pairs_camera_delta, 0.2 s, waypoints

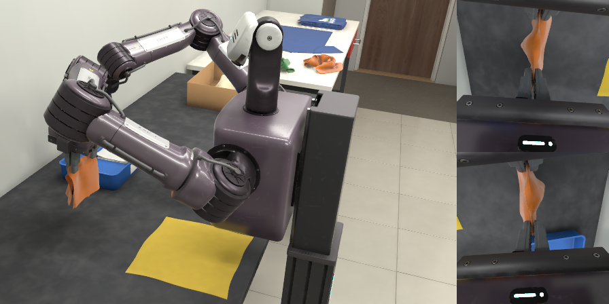R -377 2 1394, -25 88 40, -93 -34 16, 5. L -405 39 1316, -19 79 58, 93 34 -16, 4. Base. Camera 845, 6 -89 -45

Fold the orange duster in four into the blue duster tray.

R: position x=+1 y=-2 z=+4 rotation rx=-0.3 ry=+0.0 rz=+0.1 grip=+2 | L: position x=+1 y=-2 z=+4 rotation rx=-0.3 ry=-0.1 rz=+0.1 grip=-4 | base forward=+0 left=-43 turn_left=-0.1
